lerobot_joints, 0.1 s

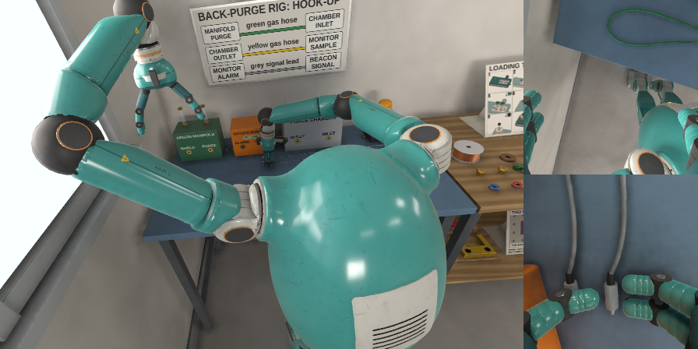R joints 103 23 -87 63 87 -73 -102, 579 29 9, 16 1 -99, -95 26 -15, 19, tips 0 -19 129, 12 17 130, -12 17 130. L joints 28 135 23 98 -37 112 -58, 280 338 426, 0 0 -100, 0 -100 0, 126, tips 0 75 145, 12 -74 147, -12 -74 147. Torso joints 457. Base. Camera -389 262 723, 77 -15 -62, -28 -96 -10
{"right_j1.pos": 103.0, "right_j2.pos": 22.8, "right_j3.pos": -86.6, "right_j4.pos": 63.3, "right_j5.pos": 87.3, "right_j6.pos": -72.7, "right_j7.pos": -101.8, "right_grip.pos": 15, "right_thumb_x.pos": 0.0, "right_thumb_y.pos": -18.7, "right_thumb_z.pos": 129.2, "right_index_x.pos": 11.5, "right_index_y.pos": 17.5, "right_index_z.pos": 130.3, "right_middle_x.pos": -11.5, "right_middle_y.pos": 17.5, "right_middle_z.pos": 130.3, "left_j1.pos": 28.4, "left_j2.pos": 134.5, "left_j3.pos": 23.3, "left_j4.pos": 98.1, "left_j5.pos": -36.7, "left_j6.pos": 111.9, "left_j7.pos": -57.9, "left_grip.pos": 100, "left_thumb_x.pos": 0.0, "left_thumb_y.pos": 75.1, "left_thumb_z.pos": 145.4, "left_index_x.pos": 11.5, "left_index_y.pos": -74.1, "left_index_z.pos": 146.5, "left_middle_x.pos": -11.5, "left_middle_y.pos": -74.1, "left_middle_z.pos": 146.5, "t1.pos": 457.4, "forward.pos": 0.0, "left.pos": 0.0, "turn_left.pos": 0.0}

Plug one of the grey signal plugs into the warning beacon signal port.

{"right_j1.pos": 102.0, "right_j2.pos": 22.6, "right_j3.pos": -86.4, "right_j4.pos": 63.4, "right_j5.pos": 87.7, "right_j6.pos": -72.7, "right_j7.pos": -101.9, "right_grip.pos": 15, "right_thumb_x.pos": 0.0, "right_thumb_y.pos": -19.3, "right_thumb_z.pos": 129.5, "right_index_x.pos": 11.5, "right_index_y.pos": 17.7, "right_index_z.pos": 130.4, "right_middle_x.pos": -11.5, "right_middle_y.pos": 17.7, "right_middle_z.pos": 130.4, "left_j1.pos": 28.3, "left_j2.pos": 134.6, "left_j3.pos": 23.3, "left_j4.pos": 98.1, "left_j5.pos": -36.7, "left_j6.pos": 111.9, "left_j7.pos": -57.9, "left_grip.pos": 100, "left_thumb_x.pos": 0.0, "left_thumb_y.pos": 75.1, "left_thumb_z.pos": 145.4, "left_index_x.pos": 11.5, "left_index_y.pos": -74.1, "left_index_z.pos": 146.5, "left_middle_x.pos": -11.5, "left_middle_y.pos": -74.1, "left_middle_z.pos": 146.5, "t1.pos": 457.5, "forward.pos": -0.2, "left.pos": -0.1, "turn_left.pos": 0.0}
